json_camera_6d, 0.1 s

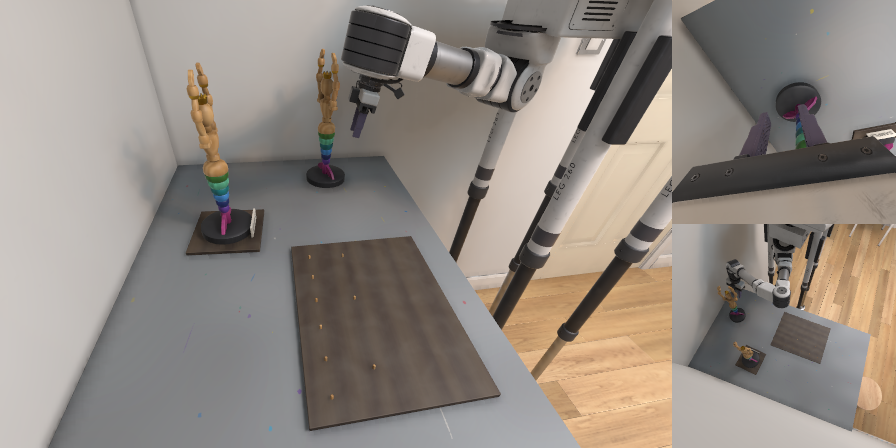R 58 -277 945, -26 78 58, 8 61 -79, 40. Base. Camera 495, 3 -80 -60
{"arm": {"position": [0.058, -0.277, 0.945], "rotation": [0.962, 0.160, 0.219, 0.078, 0.611, -0.788], "gripper": 0.040}, "base": [0.000, 0.000, 0.000]}

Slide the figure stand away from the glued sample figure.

{"arm": {"position": [0.060, -0.231, 0.968], "rotation": [0.958, 0.148, 0.246, 0.107, 0.610, -0.785], "gripper": 0.040}, "base": [0.000, 0.000, 0.000]}
